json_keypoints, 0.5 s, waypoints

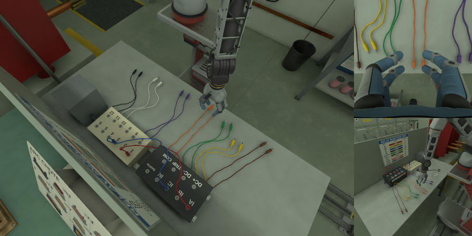R 436 364 118, 7 10 -99, -6 -99 -10, 39, tips 18 -28 146, 18 28 147, -18 28 146, -18 -28 146. Base. Camera 862 500 830, -36 -28 -89, -64 77 1
{"arm": {"points": [427.2, 352.0, 236.8, 437.8, 393.4, 120.8, 434.5, 334.5, 114.6], "thumb": [18.5, -27.7, 146.4], "index": [18.4, 27.7, 146.8], "middle": [-18.4, 28.1, 146.3], "ring": [-18.4, -28.2, 146.4]}, "base": [0.0, 0.0, 0.000]}

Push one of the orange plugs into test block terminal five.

{"arm": {"points": [394.7, 336.0, 173.0, 398.2, 366.2, 53.1, 391.9, 307.0, 52.8], "thumb": [18.5, -27.6, 146.4], "index": [18.4, 28.2, 146.8], "middle": [-18.4, 28.4, 146.1], "ring": [-18.4, -28.3, 146.3]}}
